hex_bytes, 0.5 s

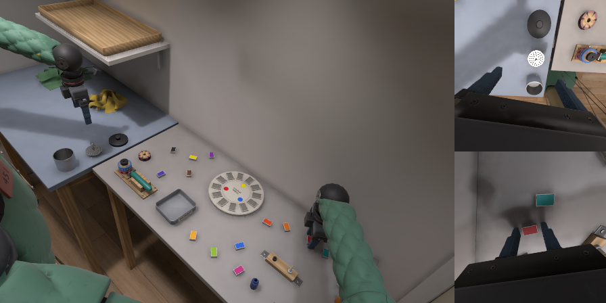R 366 834 529, 0 100 -1, -16 -1 -99, 43. L -462 669 894, 0 100 0, 62 0 -79, 110. Camera 853, 7 67 74, 99 -10 0

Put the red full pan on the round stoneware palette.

80580180980F7F4801FF37FF800800800800800000
